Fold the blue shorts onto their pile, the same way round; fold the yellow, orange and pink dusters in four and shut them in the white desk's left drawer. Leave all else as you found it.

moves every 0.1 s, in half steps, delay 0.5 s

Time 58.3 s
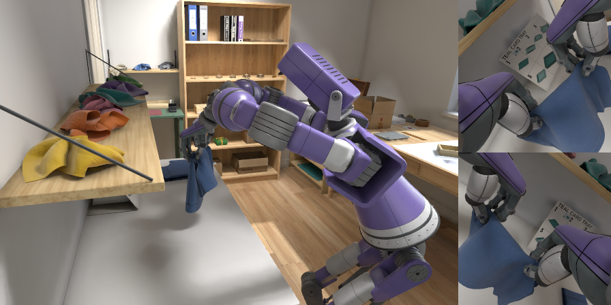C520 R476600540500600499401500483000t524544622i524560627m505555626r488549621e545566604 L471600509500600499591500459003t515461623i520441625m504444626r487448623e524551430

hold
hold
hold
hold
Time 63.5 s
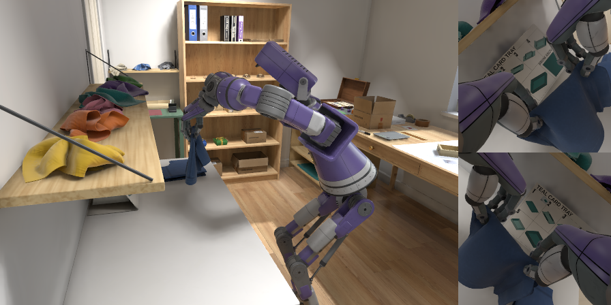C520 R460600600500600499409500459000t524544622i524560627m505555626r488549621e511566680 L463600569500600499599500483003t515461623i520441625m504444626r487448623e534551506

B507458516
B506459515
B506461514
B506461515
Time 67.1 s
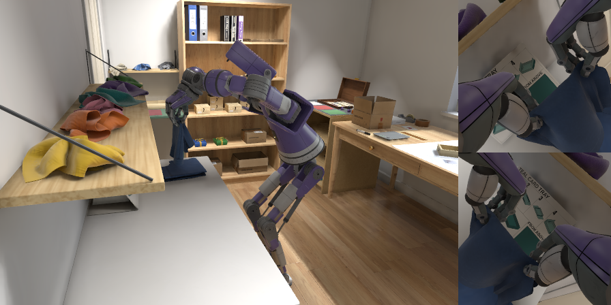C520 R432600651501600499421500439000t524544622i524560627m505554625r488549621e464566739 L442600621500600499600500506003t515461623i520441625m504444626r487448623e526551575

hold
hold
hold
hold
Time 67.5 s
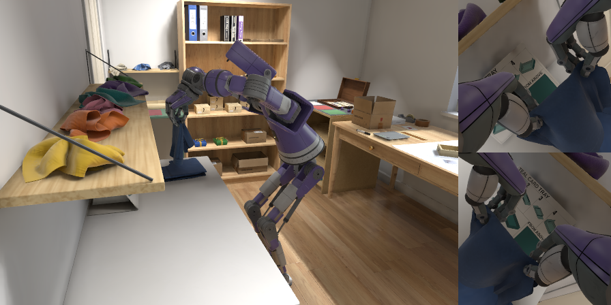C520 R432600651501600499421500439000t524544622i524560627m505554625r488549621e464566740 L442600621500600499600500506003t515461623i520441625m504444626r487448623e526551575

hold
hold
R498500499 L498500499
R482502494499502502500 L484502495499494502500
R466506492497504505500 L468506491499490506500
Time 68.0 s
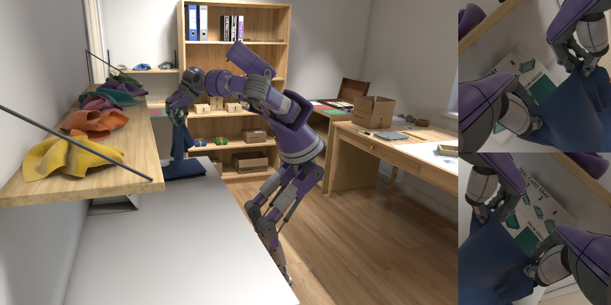C520 R432600651501600499421500439000t524544622i524560627m505554625r488549621e464566740 L442600621500600499600500506003t515461623i520441625m504444626r487448623e526551575

R455508490498506508500 L460508489498488508500
R454508487498506508500 L459508488498488508500
R455506486496506507500 L459506488498488508500
R454508487496506507500 L459506488498488508500
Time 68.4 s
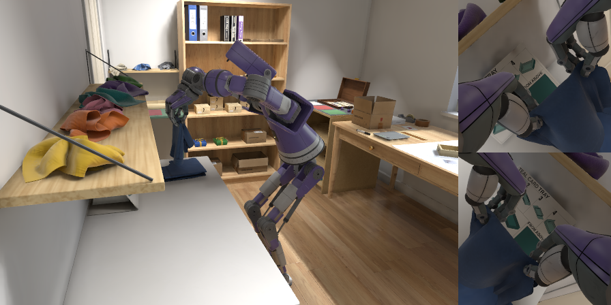C520 R432600650501600499421500439000t524544622i524560627m505554625r488549621e464566739 L442600621500600499600500506003t515461623i520441625m504444626r487448623e526551575

R453508489498506508500 L459508488498486508500e479500520
R456508488498506508500 L461508487496488507500
R462510490496504507500 L465510489496492507500
R469516489496502507500e497506489 L470514487499496506500
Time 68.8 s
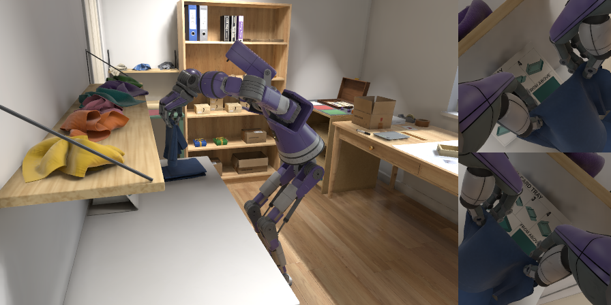C520 R422602648495600497418494443000t524544622i524560627m505554625r488549621e463568736 L432601618495600498599506515003t515461623i520441625m504444627r487448623e521552579

R471518490498500508500 L472516488499498506500
R471516490498500508500 L472518488498500508500
R471518490499500506500 L472518488496500507500
R475520490499502506500 L478520490496500507500
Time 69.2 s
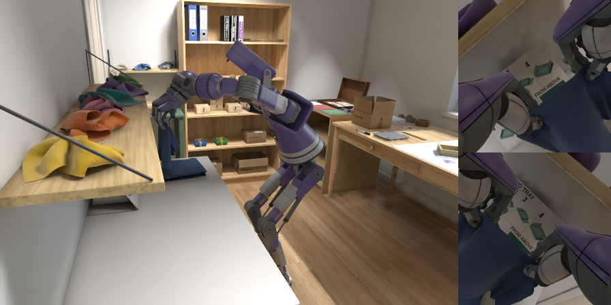C520 R413603645491600496416490446000t524544622i524560627m505554625r488549621e462569733 L425603616491599495597510522003t515461623i520441625m504444627r487448623e518553582

R497526498497500510500 L498524496497500510500
R520532509495500513500 L521532508496500511500
R534538517494500515500 L534538513495500513500
R537538517495500513500 L536538514494500515500e515506481
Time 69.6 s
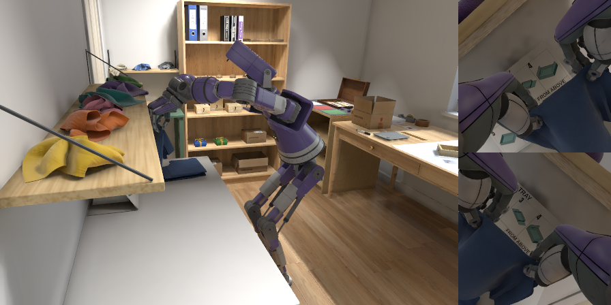C520 R407606643487599494417485446000t524544622i524560627m505555625r488549621e461571730 L419606614486599494596515523003t515461623i520441625m504444627r487448623e515556583

R539536516495500513500e505516535 L540536514495500513500
R543536518495500513500 L546534517495500513500
R546532520495500513500 L547532518495500513500
R548538521496500511500 L549536519495500513500
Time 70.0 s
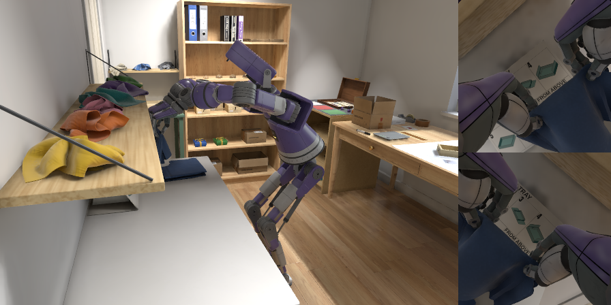C520 R408612643480597491418478447000t524544622i524560627m505555625r488549621e461574732 L419612614480598491595522522003t515460623i520441625m504444627r487448623e515558582

R543530518496500511500 L543530518496498511500
R538528515497500510500 L538528515498498508500
R536528514498500508500 L534528513498500508500
R534528513496500507500e504518514 L534528513496500507500e499518495
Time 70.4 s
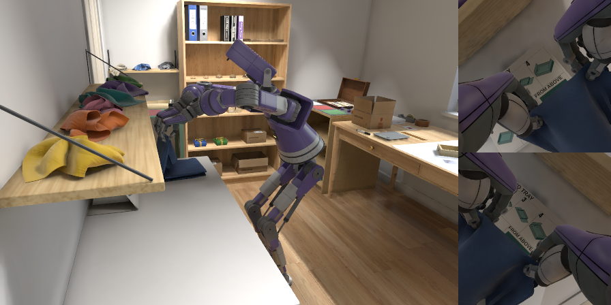C520 R417620647469594487421467448000t524544622i524560627m505555625r488549621e462580741 L428620617469594487592533520003t515460623i520441625m504444627r487448623e518561577

R534526513496500507500 L536528514496500507500e495516501
R531526514499500506500 L533524515497500505500e495516501
R520514509500500504500 L521514508500500504500e497510501
hold
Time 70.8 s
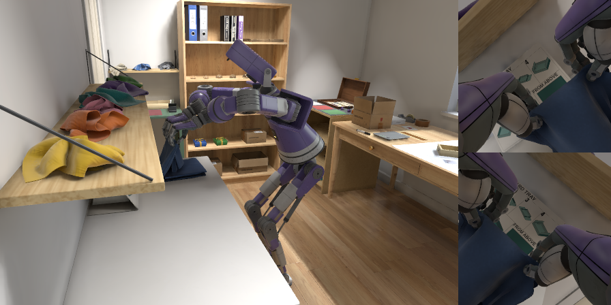C520 R424626650463592484424460449000t524544622i524561627m505555625r488549621e463585745 L436625620463592485589540520003t515460623i520441625m504444627r487448623e518564575

R500500500
hold
hold
hold
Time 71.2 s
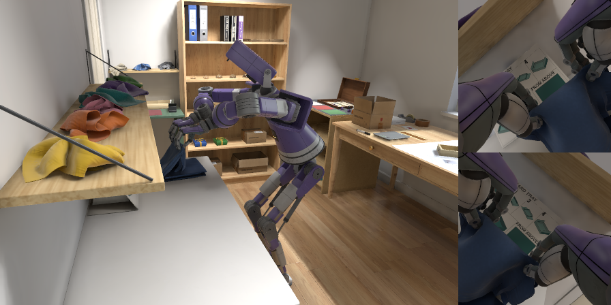C520 R431631652459589483426456450000t524544622i524561627m505555625r488549621e464588748 L442630623458589483587545519003t515460623i520441625m504444627r487448623e518568574

hold
hold
hold
hold
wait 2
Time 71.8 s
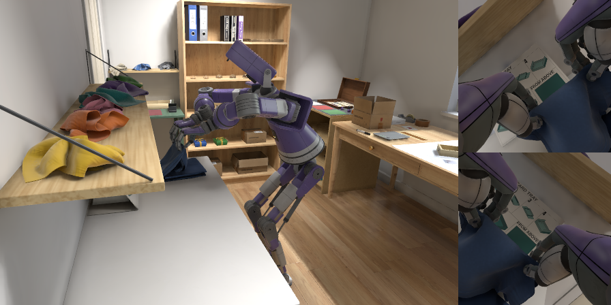C520 R431631652458589483426456450000t524544622i524561627m505555625r488549621e464589749 L443631623458589484587545519003t515460623i520441625m504444627r487448623e518569574

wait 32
R510510506499500502500 L511508504499500502500
R522518510498502503500 L523518509498500503500
R528524512497502505500 L528524512497500505500
R526522511498500508500 L526522511497500505500
R528522512499500506500 L528522512497500505500e491518504
R527522513499500506500 L528522512497498505500e486514508
R527522513497500505500 L528522512497500505500
R526522511497500505500e504516505 L527522509497500505500
R526526511499500506500 L529526510497500505500
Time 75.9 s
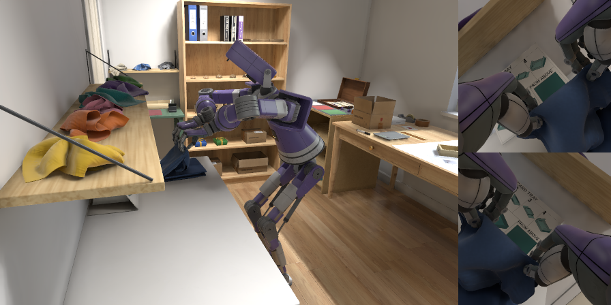C520 R434634654456588482426453451000t524544622i524561627m505555626r488549621e465592750 L446633624456588483586547519003t515460623i520441625m504444627r487448623e517571574

R528530512499500506500 L529530510497498505500
R528532512499502506500 L528532512497500505500
R528532512497500505500 L528532512497500505500
R528532512497500505500 L529532510497500505500
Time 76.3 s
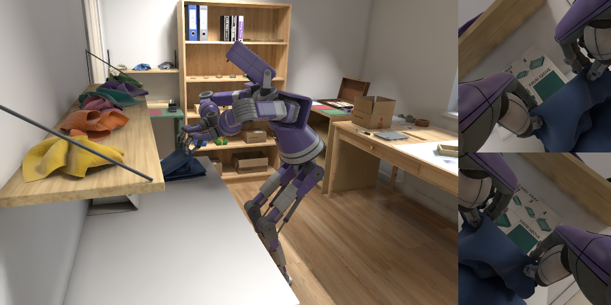C520 R440639656453586480429450451000t524544622i524561627m505555626r488549621e466597752 L451638626452586481584551518003t515460623i520441625m504444627r487448623e515575576

R526530511499500506500 L527530509499500506500e500554504
R523528509499500506500 L523528509499500506500e505556499
R517526507499500506500 L518526506497498505500e504552500
R514526508 L514524504497498505500e503542502
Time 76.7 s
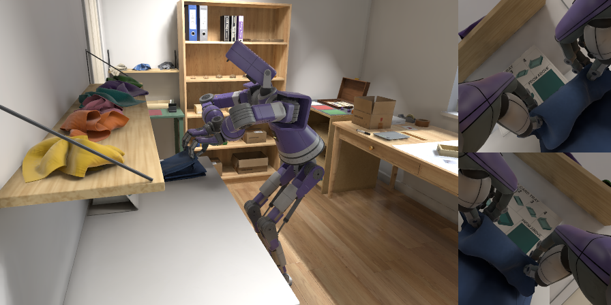C520 R445644658449583479431446452000t524544622i524561627m505555626r488549621e467602752 L457644629449583479582554517003t515460623i520441625m504444627r487448623e513581577

R512522507498500503500 L513522505e503536502
R508514502 L508514502499500502500
hold
L501502498
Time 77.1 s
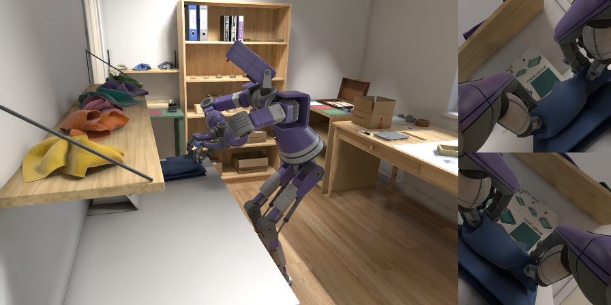C520 R451650660446581478433442453000t524544622i524561627m505555626r488549621e469607753 L462650631446581478580558516003t515460623i520441625m504444627r487448623e512591578

R499502502 L501502498500500500500
hold
hold
hold
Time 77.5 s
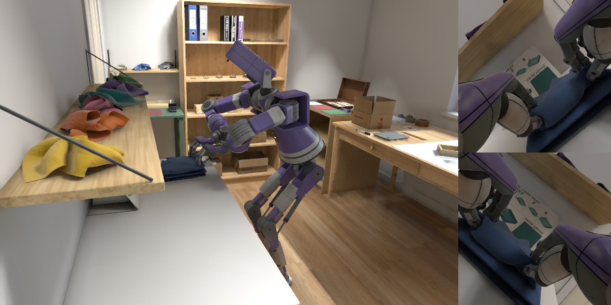C520 R453654661443579477435440454000t524544622i524561627m505555626r488549621e471611753 L465654632444579477578560515003t515460623i520441626m504444627r487448623e513598579

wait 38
R503500502 L502500501e505508496
R507498504 L504500500e508512493
R511498504 L504500500e511516493
R511496504m500488494 L504498500e511514493
R507498504
hold
hold
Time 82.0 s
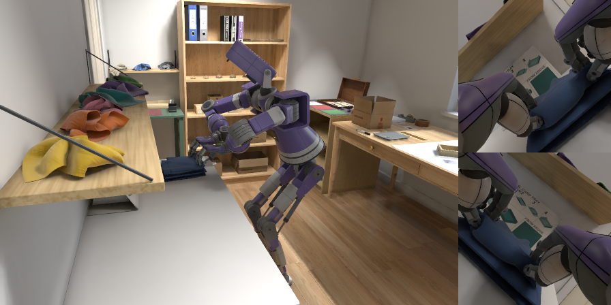C520 R453654661444579477435440454000t524544622i524560627m505555626r488549621e471611753 L465654632443579476578560515003t515460623i520441626m504444627r487448623e513599578

R500500500
Ri495476490m500489494 Lt504471485r500502499
R500498500t494516492i496484493m500496496r499506501 L500498500t502481492i500513495m500506496r500496500
R500496500t492493500i496500498m500509499r499514501 L500496500t500503499i501497499m500492498r500490500e508510493
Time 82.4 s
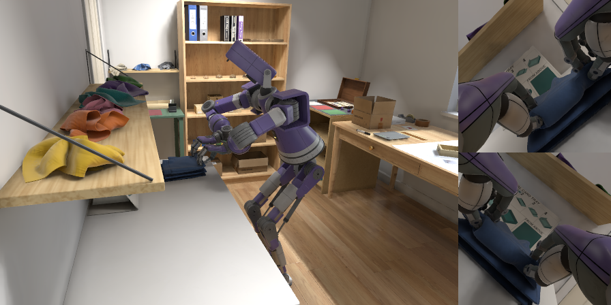C520 R455654662444579477435440454000t524544622i524561627m504555626r488549621e471611753 L466654632444579476578560515003t515460623i520441626m504444627r487448623e515601577

R500494500t490478502i496511499m500518500r500523501 L500494500t500519502i501487500m500482500r500479499e513514489
R500494500t492474502i498515499m500518500 L501496498t500522502i500485500m500484499r501481499e514516492
R500494500t495477501i498515499m500513500r501511499 L500494500t500522501i500486500m500488499r501489499
R500494500t499491500i499507500m500505500r500506499 L499494502t500509500i500495500m500496499r500495499
Rt500499500i500501500r500503499 Lt500502500m500499500
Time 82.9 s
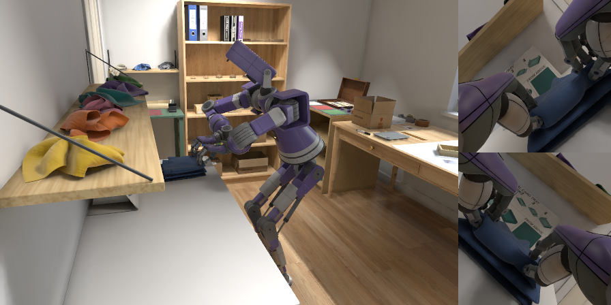C520 R455654662444579477435440454000t524544622i525560627m504555625r487552622e471611753 L466653632443579476578560515004t515460623i521440626m504442627r487445623e515601577

R500496500 L500496500t500498500m500501500
R500496500 L500494500i500501500
R500494500 L500494500
R500494500 L500494500
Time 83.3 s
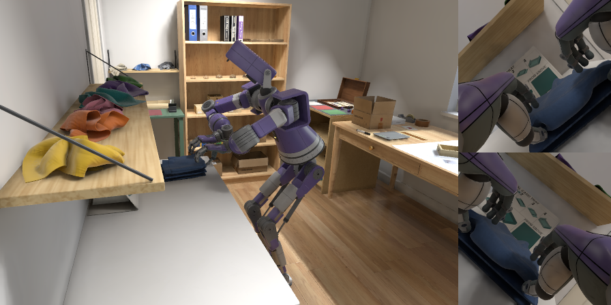C520 R455652662443579477435440454043t514517624i521576625m504575625r488573622e471611753 L466652632444579476578560515043t515483624i521424625m504425625r488426622e517603576

hold
R500498500
hold
hold
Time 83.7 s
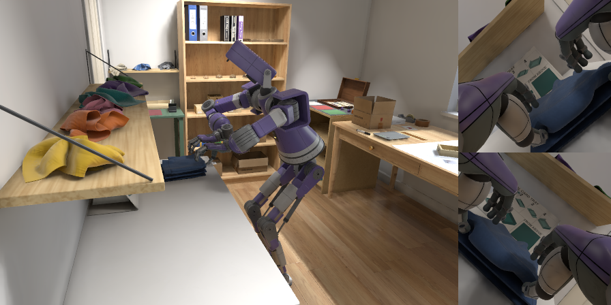C520 R455651662443579477435440454041t515519624i521575625m504575625r488575621e471610753 L466651632444579476578560515041t515481624i521425625m504426625r487425621e517603576

R498486499502500489500e494480499 L498486499507502492500
R497472498505500480500e489462503 L498472496513504482500
R497464498505500475500e489454507 L498464496515504478500
R498468499504500472500 L497466498515504478500
R497468501504500472500 L497468498515506478500
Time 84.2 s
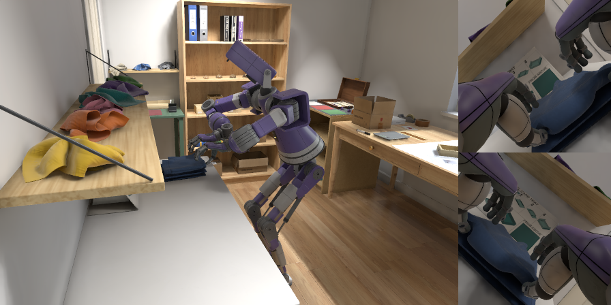C520 R455651662443579477435440454041t515519624i521575625m504575625r488575621e471610754 L466651632444579476578560515041t515481624i521426625m504426625r487425621e517602576

R493466500503498474500 L496466495515506478500
R481464510506498478500 L492464482510506478500
R467460520510496483500 L486460469505506480500e537446473
R462460526511496485500 L482460459503508483500e544444472
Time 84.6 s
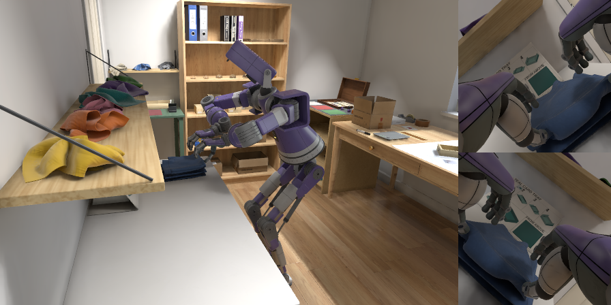C520 R455645662457588479426452452041t515519624i521575625m504575625r488575621e469602755 L466645631454588485586548518041t515481624i521426625m504426625r487425621e521595571

R462460526511494485500 L483460458503508483500e547452474
R460460525511496485500 L481460457503508483500
R458460524511496485500 L480462458502508480500
R460464525510496483500 L481466457502508480500
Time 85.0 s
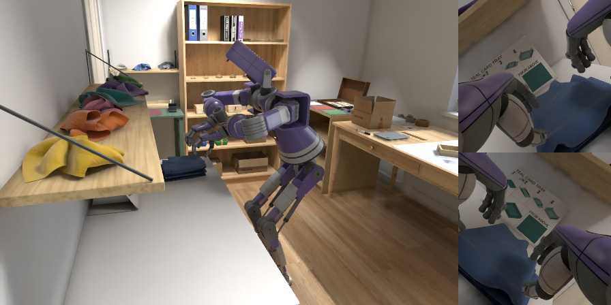C520 R452638664472594483420467449041t515519624i521575625m504575625r488575621e469593759 L464638628468594494593533517041t515481624i521426625m504426625r487425621e527586565

R460460525509494484500 L482460459503508483500
R462460526511496485500 L482460459503508483500
R460460525511496485500 L482460459501508482500
R460460525511496485500 L481460457501508482500
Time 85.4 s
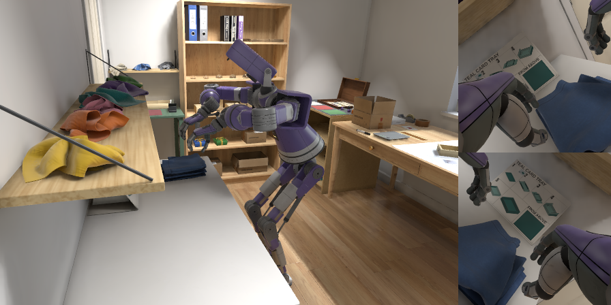C520 R445631669481597488419478445041t515519624i521575625m504575625r488575621e472585764 L461631621478597497597523513041t515481624i521426625m504426625r487425621e534578562

R461464524510494487500 L484464460503508483500
R478476515507496492500 L489478475502504489500
R492490507
L500500500
